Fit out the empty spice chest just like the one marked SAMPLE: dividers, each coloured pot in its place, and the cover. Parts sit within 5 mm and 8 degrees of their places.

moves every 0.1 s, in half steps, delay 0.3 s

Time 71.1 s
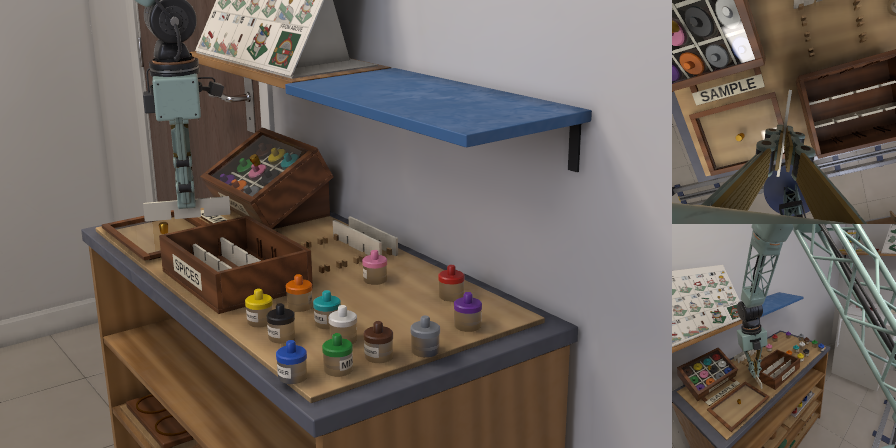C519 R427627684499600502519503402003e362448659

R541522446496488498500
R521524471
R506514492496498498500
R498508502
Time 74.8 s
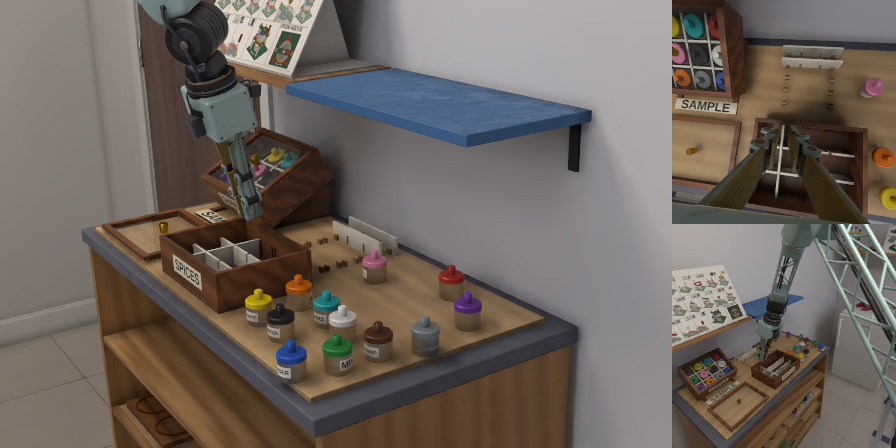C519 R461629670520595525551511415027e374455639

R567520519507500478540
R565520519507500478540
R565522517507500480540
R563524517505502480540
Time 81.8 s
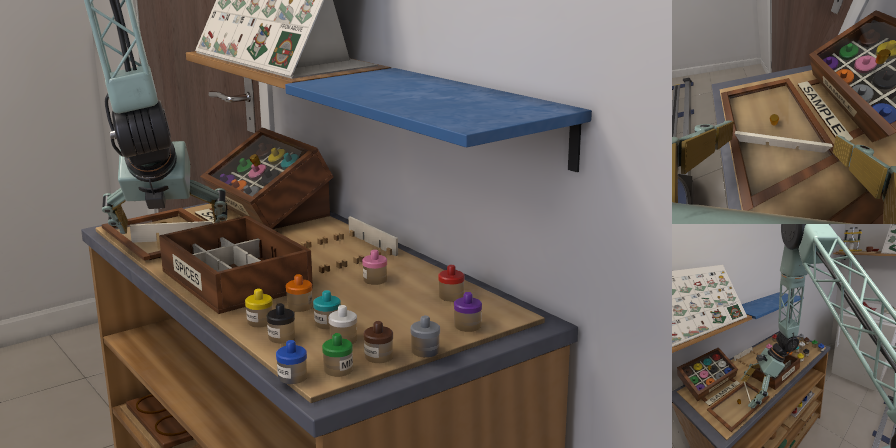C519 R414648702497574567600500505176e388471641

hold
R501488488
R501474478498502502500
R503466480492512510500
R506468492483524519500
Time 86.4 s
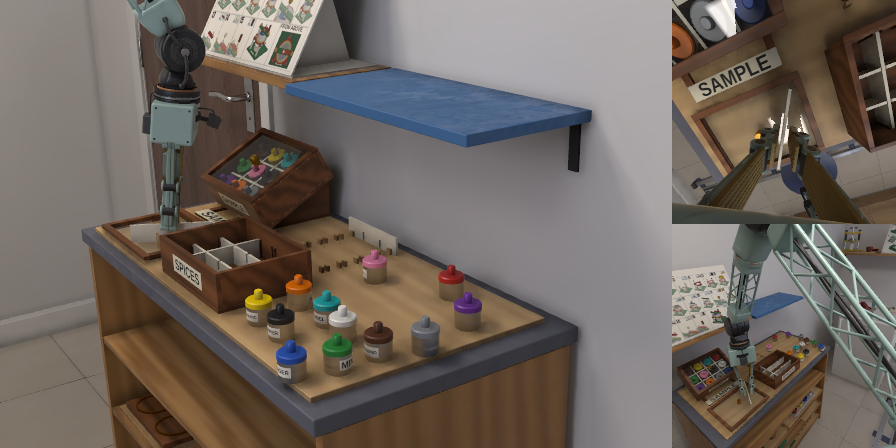C519 R414644700486599499504500400018e369460674

R500500500
hold
R500498500
R500482500
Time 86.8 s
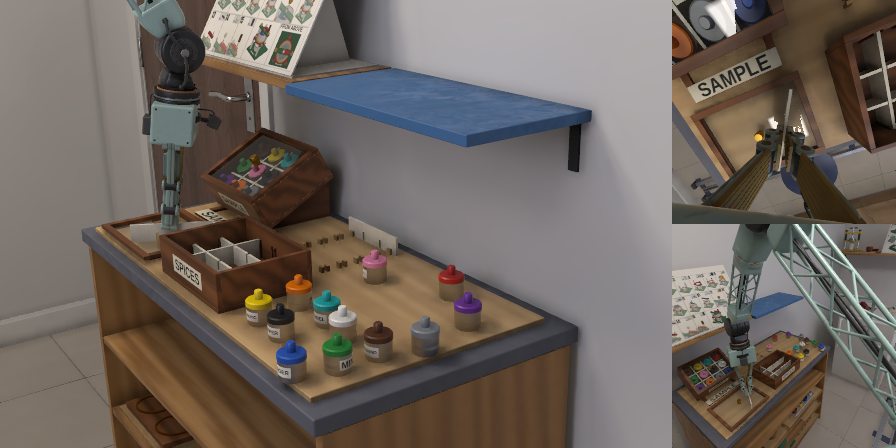C519 R414644700486599499504500400004e369460674

R500466498500502500500
R508456490500518500500
R517456483500536498500
R525454473498548498500
R528452467498554498500
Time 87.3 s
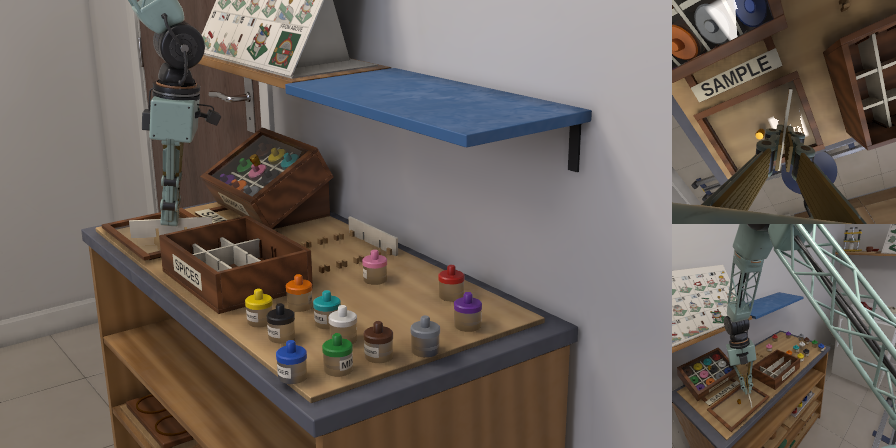C519 R414641700486599500504500400003e367458673

R532454466498558498500
R532456466498558498500
R534460462498558498500
R536464460498558498500
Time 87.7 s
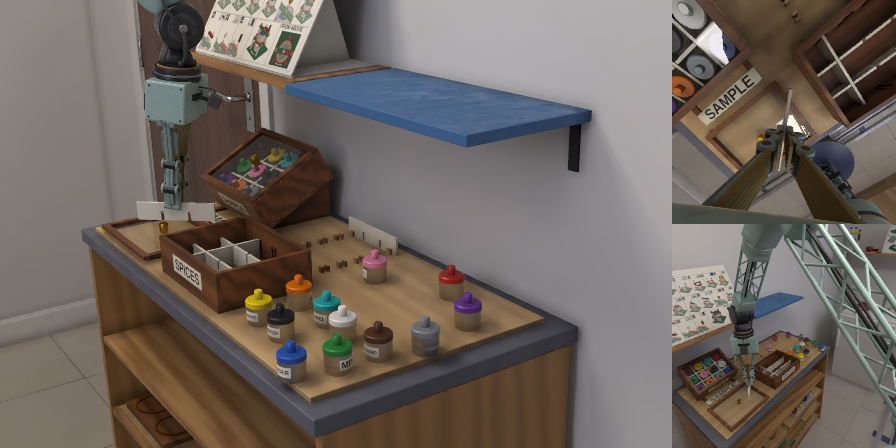C519 R419630694489599504467500406003e363451663

R534468458498558498500
R534472460498558498500
R534476458498558498500
R536480456500558498500
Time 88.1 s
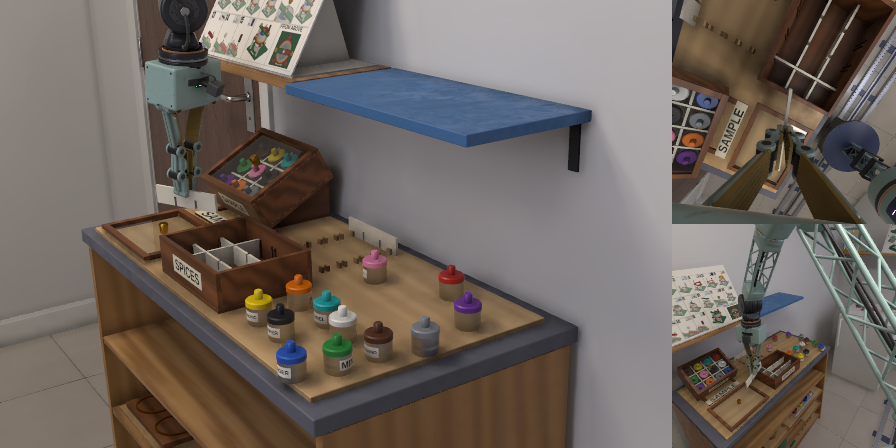C519 R427622686492599507430500428003e361447655

R534486454500558498500
R534492454500556500500
R532496454500556500500
R532502454500558498500
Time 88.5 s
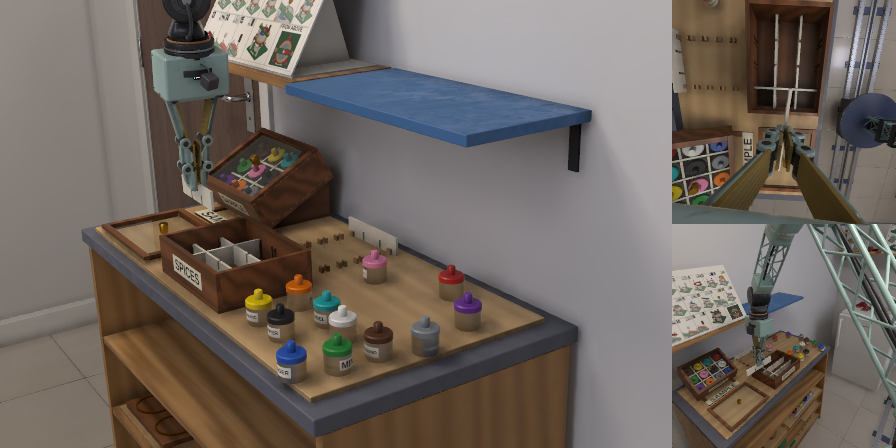C519 R433617678496599509409500459003e361445650

R530506453500558498500
R530510455500558498500
R530514455500558498500
R528518455500558498500
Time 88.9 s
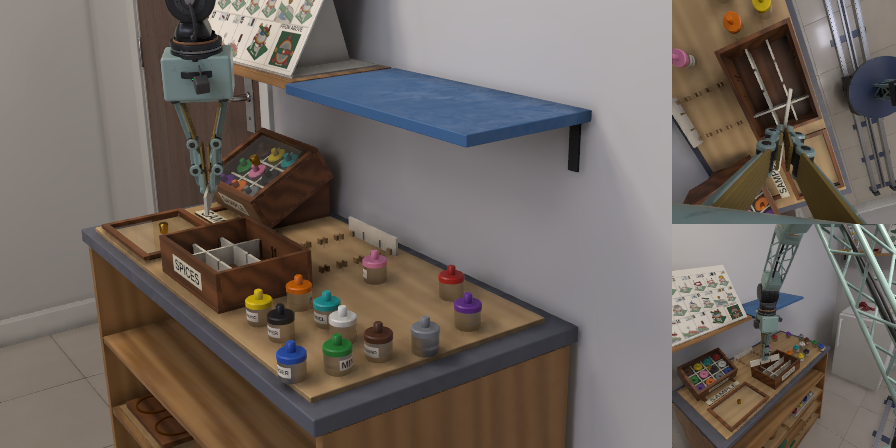C519 R441616667501599511400500505003e363445642

R526522453500558498500
R526528457500556498500
R520528465500548498500
R515526473500536496500
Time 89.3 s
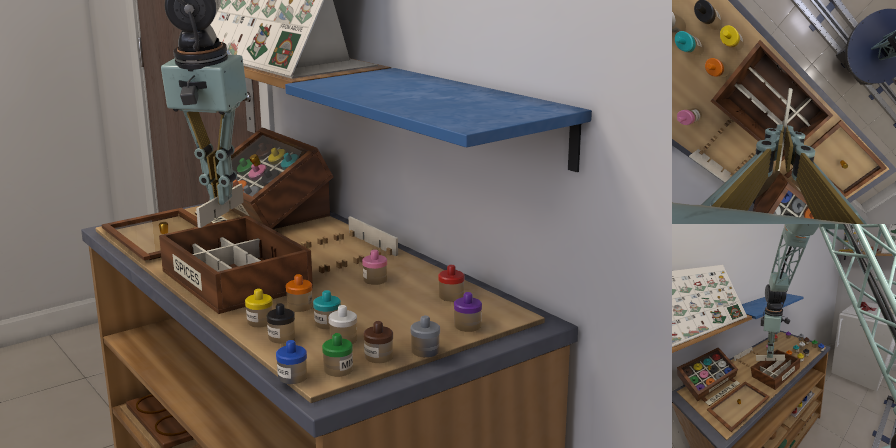C519 R446619659505599511409500541003e365446638

R507518484500520496500
R502512494
R500506500
R500504502
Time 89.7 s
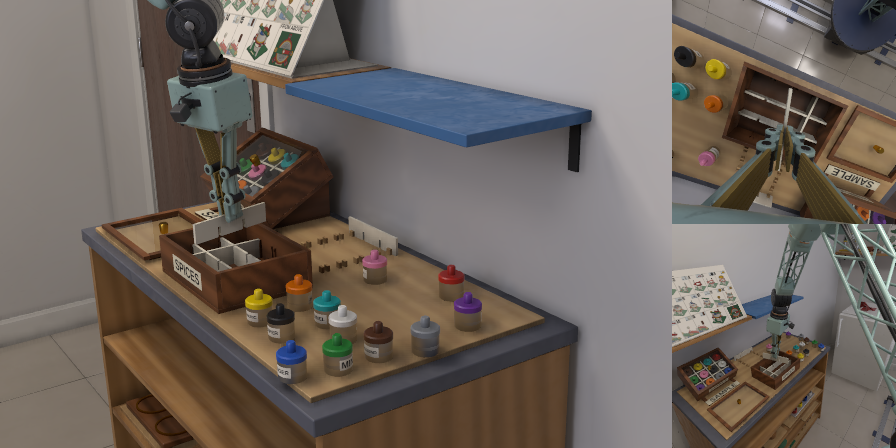C519 R451625651509599510429499570003e369449634

hold
R500500500
hold
hold
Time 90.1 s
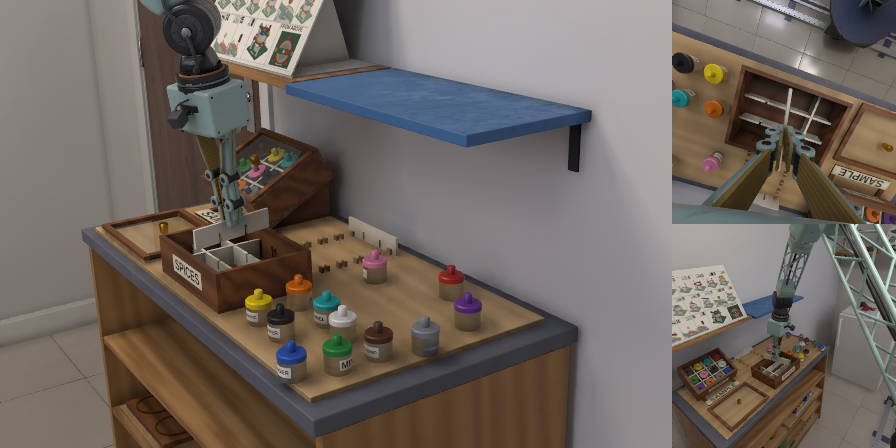C519 R451626651510599510431500572003e370450634

R500516500
R500532500500504500500
R500540500500522500500
R498534500500536500500
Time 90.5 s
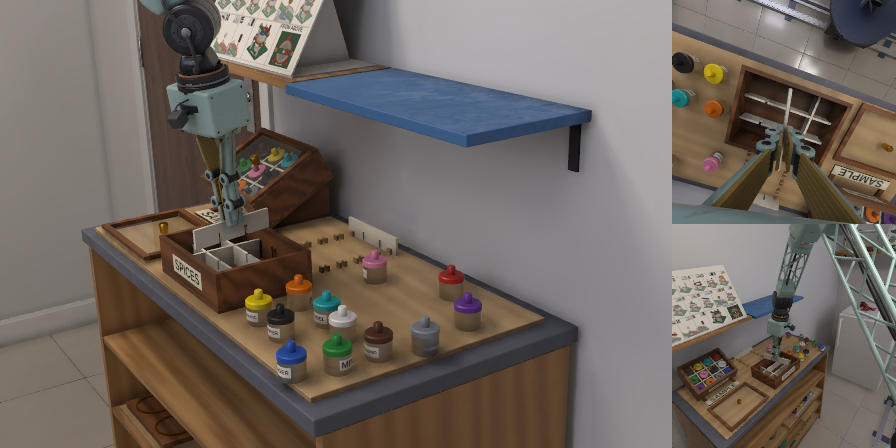C519 R451627651511599510431500572003e370451635

R498534500500528498500
R500538500
R500542500500502500500
R500540500
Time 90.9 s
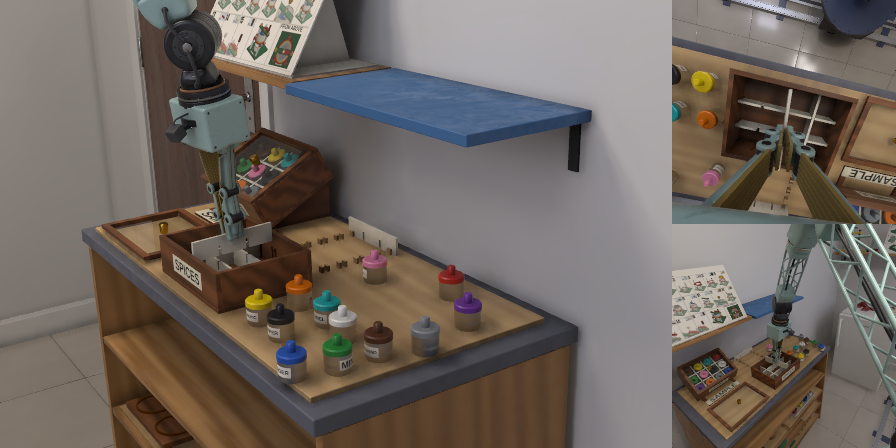C519 R451633650511599509442500581003e373454635

R502532500
R500522500500500498510
R500510500
R500504500500500500500
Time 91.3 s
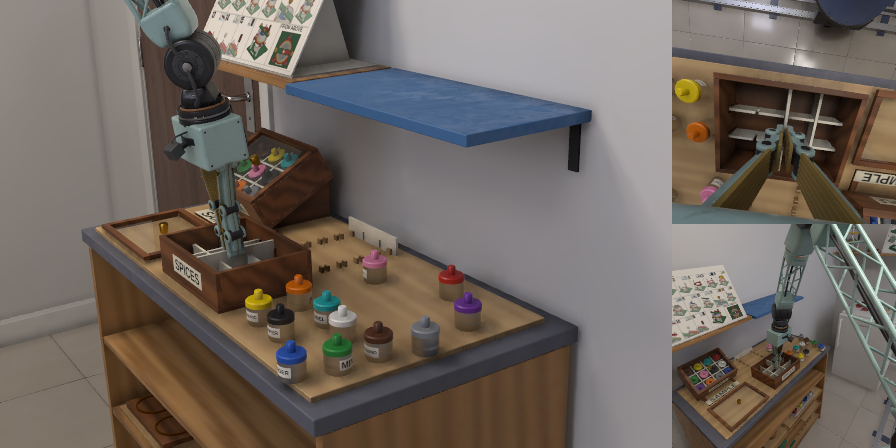C519 R451642650512599508446500584003e378458636

hold
hold
hold
R500470500
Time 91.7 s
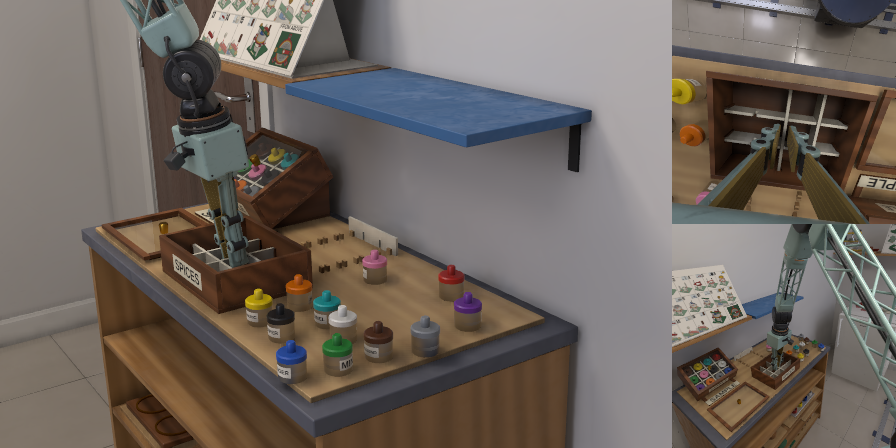C519 R451645650512599508446500584016e380460637

R504442500
R518424505508498496500
R536436510518496493500
R547456512524496491500
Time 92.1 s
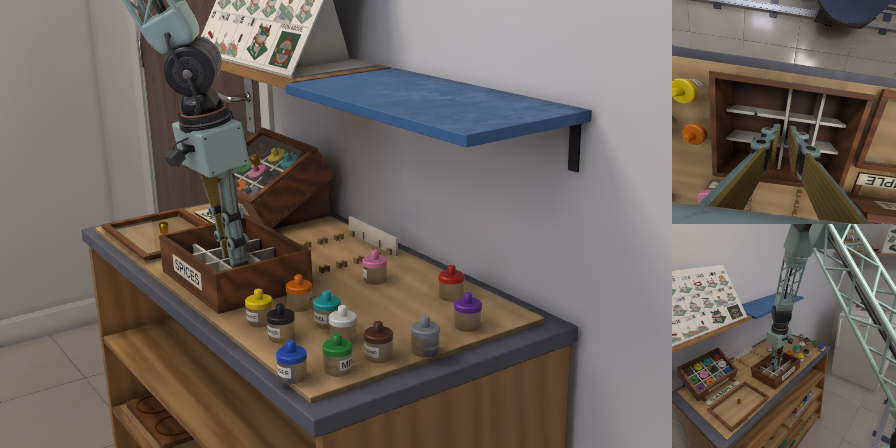C519 R451639651512599508446500584016e376457636

R555470515527496487540
R563488521527496485540
R561496521525496481540
R561506525523498479540
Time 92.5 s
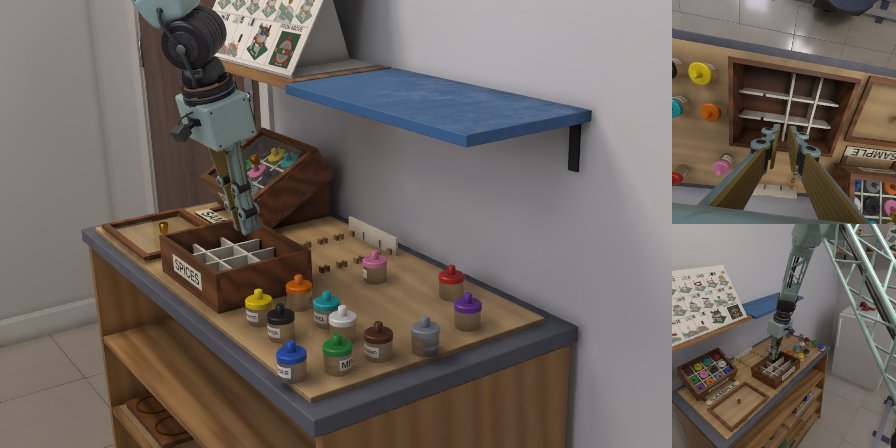C519 R460629653518596522444492582016e373453630

R563514527521498479540
R563518529519498479540
R562524533517500477540
R562528537513502477540
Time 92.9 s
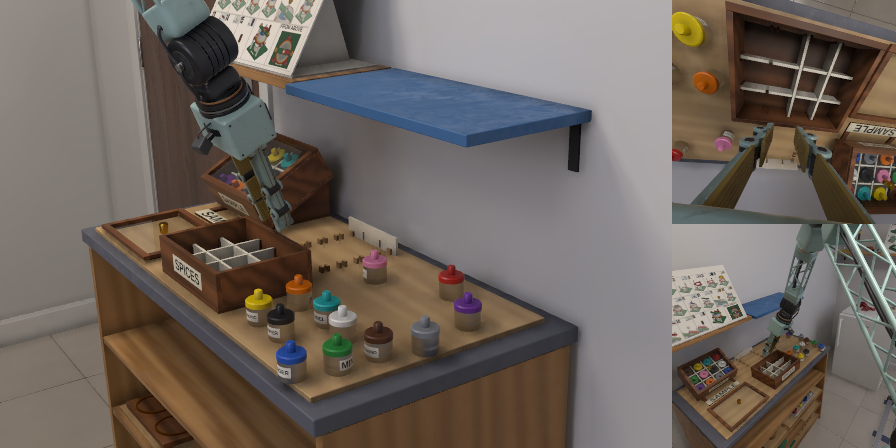C519 R472629659528589536441487579056e379458626

R560532541511504477540
R562532545509504476540
R562530547505506476540
R565530555503508476540
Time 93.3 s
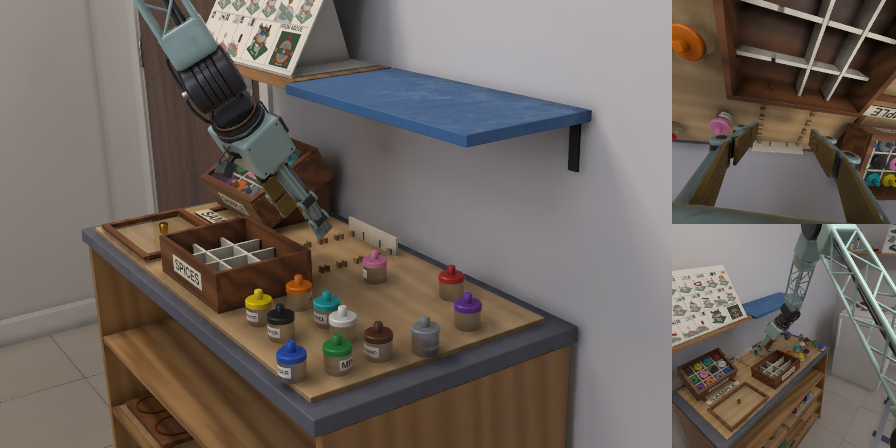C519 R485634666540581543439488578114e387467627

R567528565503512476534
R569530566501512478500
R563528561501512482500
R552522547501510486500
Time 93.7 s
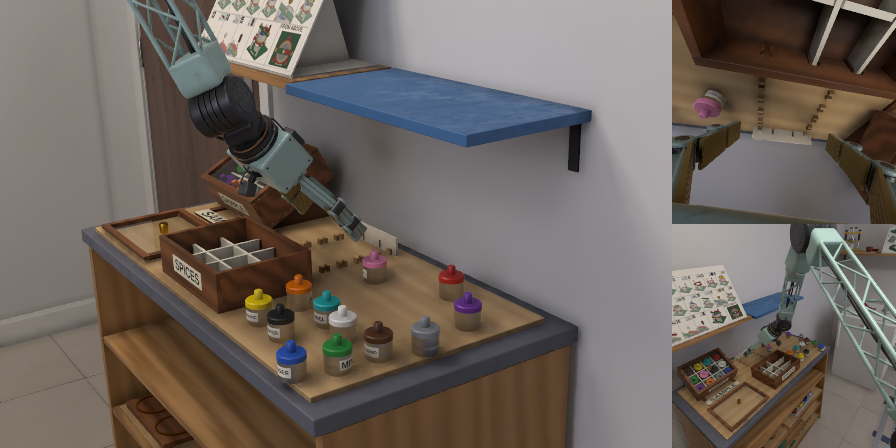C519 R496639676552573544440494580164e392474632

R531516526
R513510511
hold
hold
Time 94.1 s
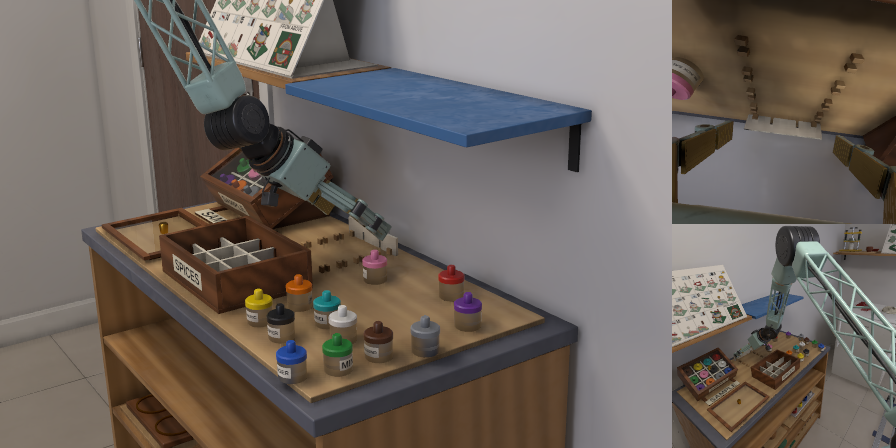C519 R508644687561568540446499584176e397484643

hold
R516516509
R527532517
R527534517
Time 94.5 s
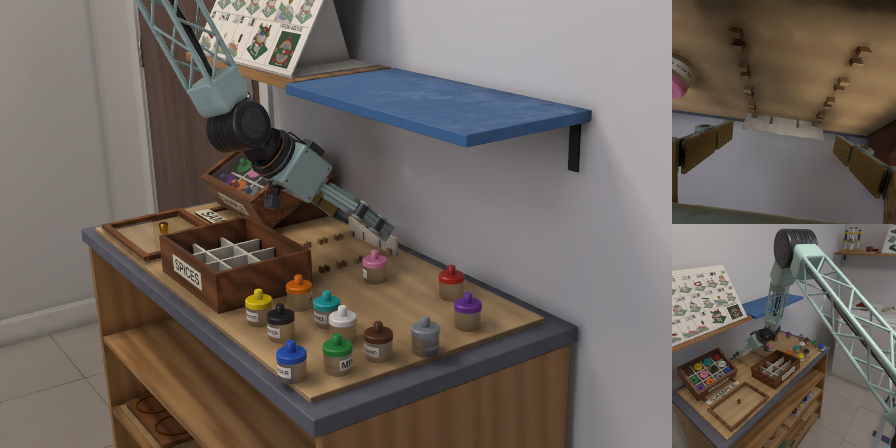C519 R509645688563567540446500584176e398486645

R518516509500500498481
hold
hold
hold
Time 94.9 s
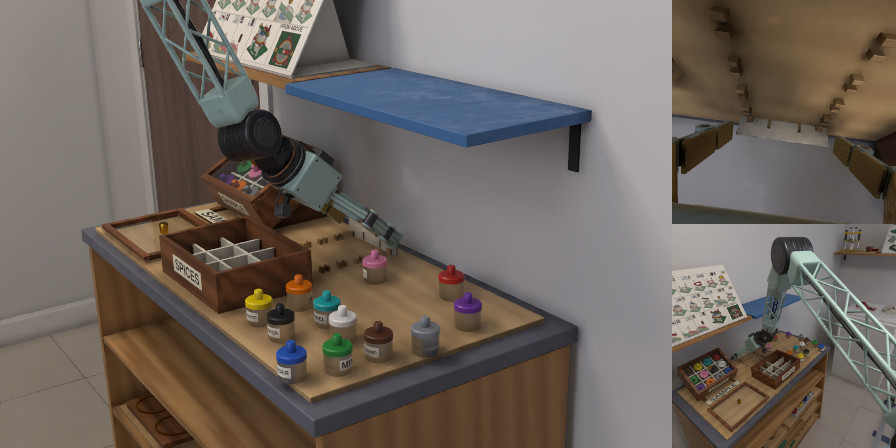C519 R514650691562567540446500584176e401492647

hold
hold
R500498502
R500484502500500500493
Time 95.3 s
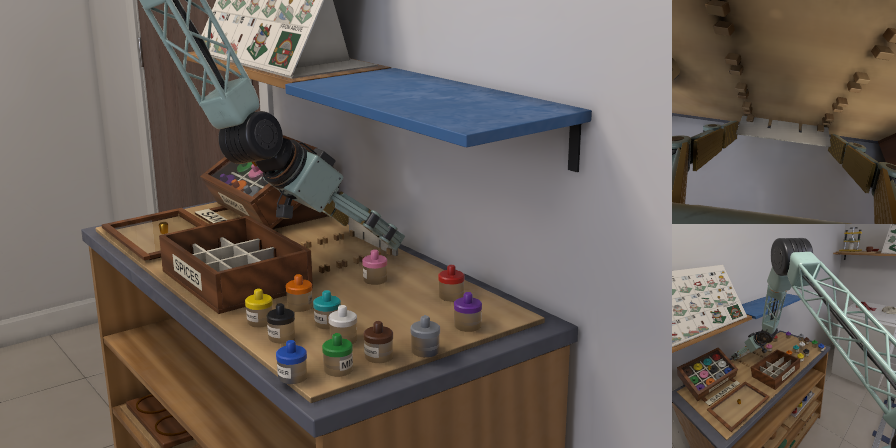C519 R514651691563567540446500584163e402493647

R494466500500498500504
R460458492500486498500
R423464486502472496500
R393466485504462496500
R374472492506454498500
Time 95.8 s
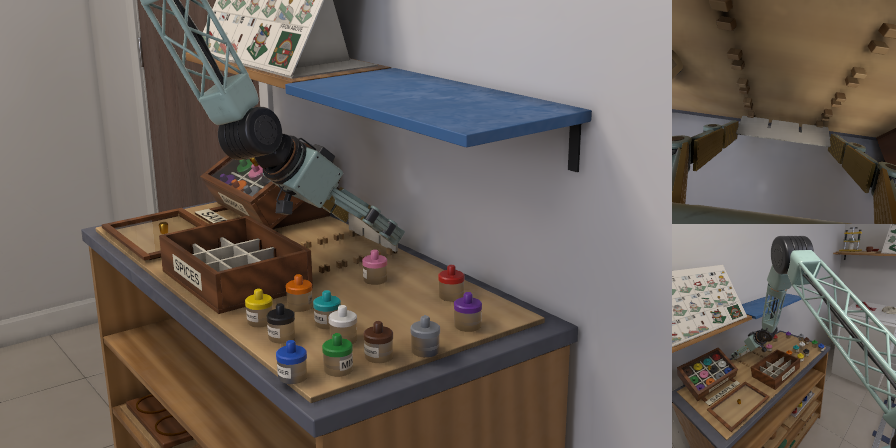C519 R513646691562567541445500583163e399487645

R366476499506450500500
R362478503504450502500
R363484509504450504500
R363486515502452504500
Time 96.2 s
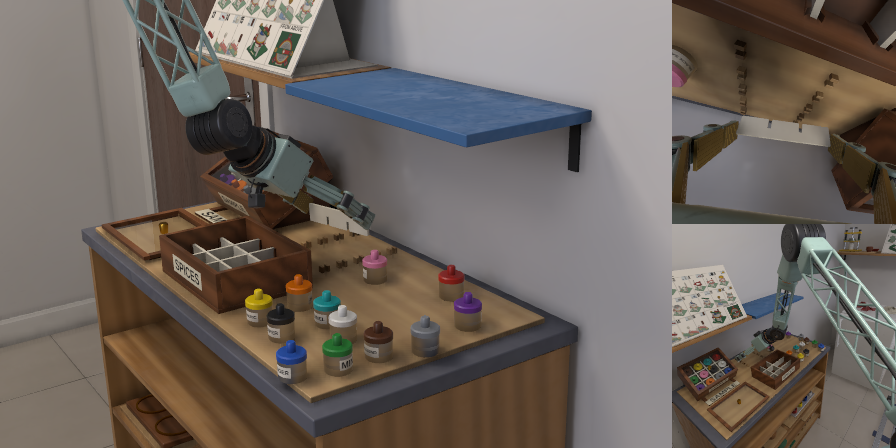C519 R494640688555564553429503570163e395480637

R365492519502452504500
R363496525502454506500
R362502527500456506500
R364510531498458506500
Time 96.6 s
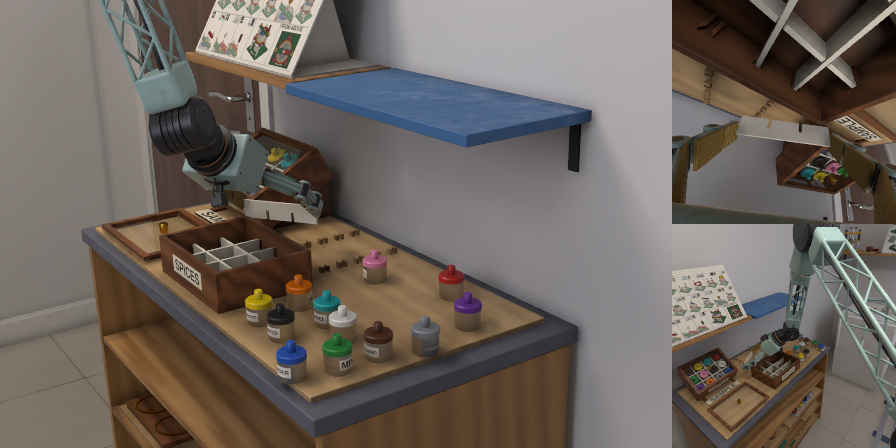C519 R462636690534563570409504541163e390472629

R366520533498460506500
R372528534496464508500
R394534529496472508500
R421538522496478506500
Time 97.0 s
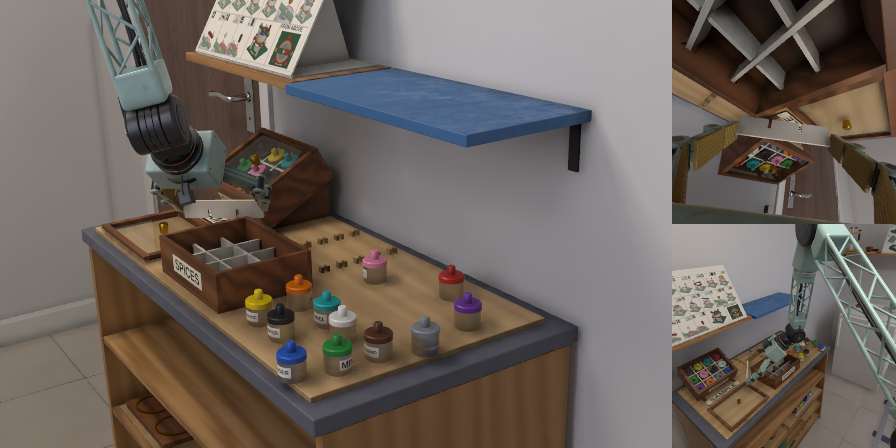C519 R438636695516564575402504517163e388469630

R457540512
R484538503
R498526500
R500516500500500500513
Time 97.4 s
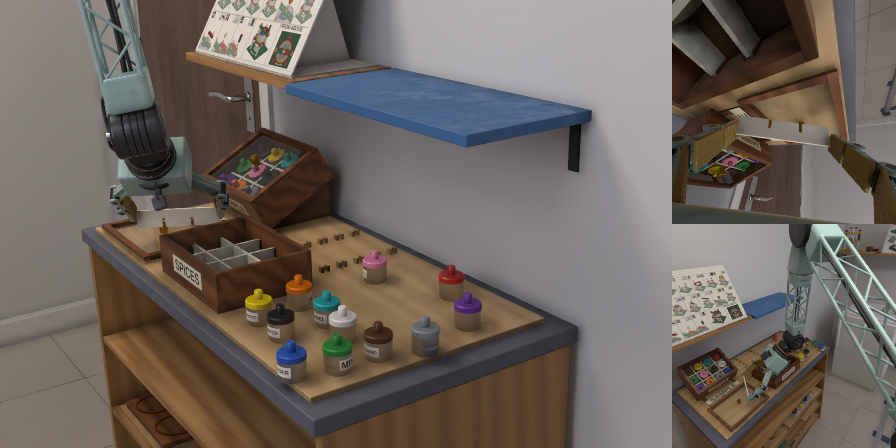C519 R416642701500567574400502498163e389471635

R500506500
hold
hold
R500500500
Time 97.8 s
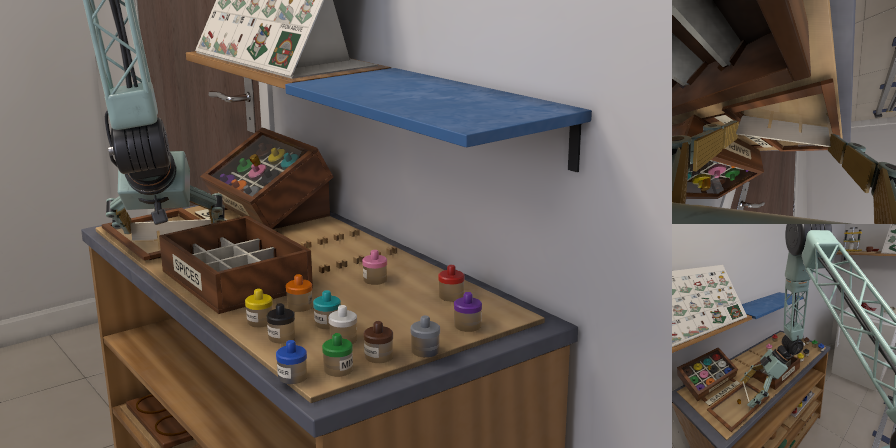C519 R414648701497567574400500496167e393476636

hold
hold
R501488488
R501478476498496500500
R501472476494484494500
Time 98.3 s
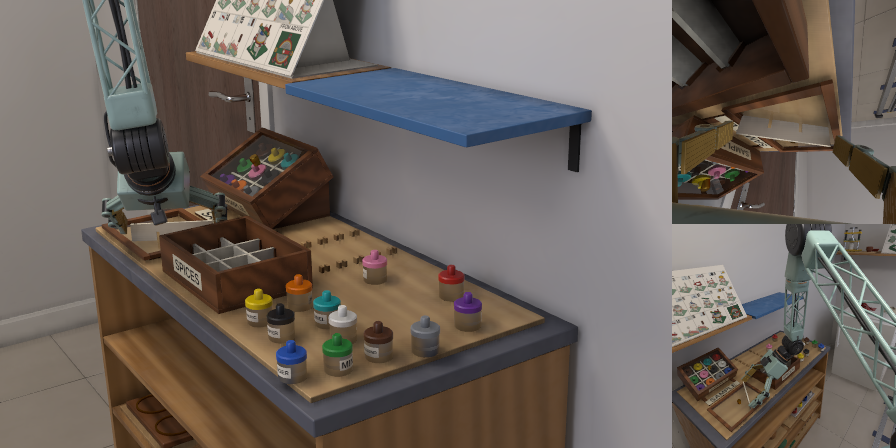C519 R414648701497567574400500496176e393476636

R501476488489470485500
R500478498483460481500
R498476498479454479460
R500478500475452477460
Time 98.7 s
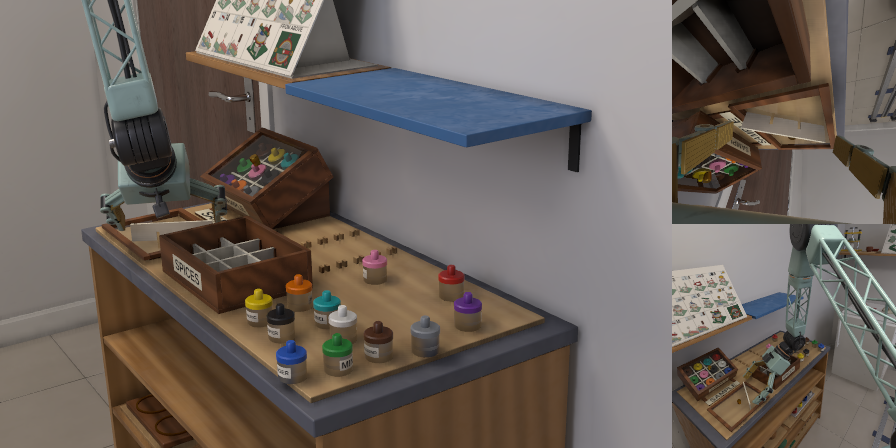C519 R414644697494569572401504489176e390472634

R500478502475452477460
R500482504477452477500
R500488502477452479460
R500490504475450479460
